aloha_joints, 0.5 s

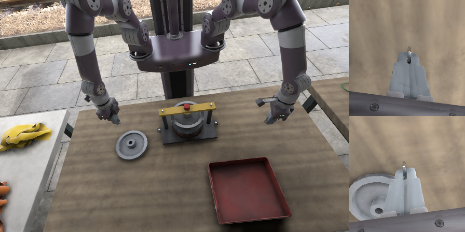R joints 25 28 22 109 2 21 -100, 375 -336 77, 0 1 -100, -96 29 0, 3. L joints 24 44 15 86 0 36 49, 468 367 65, -2 -1 -100, -95 30 1, 3. Torso joints 752. Base. Camera 855 -45 716, -59 -1 -81, 9 99 -8
[0.414, 0.764, 0.267, 1.502, 0.000, 0.624, 0.851, 0.03, 0.445, 0.484, 0.389, 1.903, 0.026, 0.369, -1.742, 0.03, 0.752, 0.000, 0.000, 0.000]

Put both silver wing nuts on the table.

[0.459, 0.842, 0.252, 1.421, 0.001, 0.636, 0.688, 0.00, 0.488, 0.557, 0.412, 1.855, 0.014, 0.316, -1.649, 0.00, 0.752, 0.000, 0.000, 0.000]
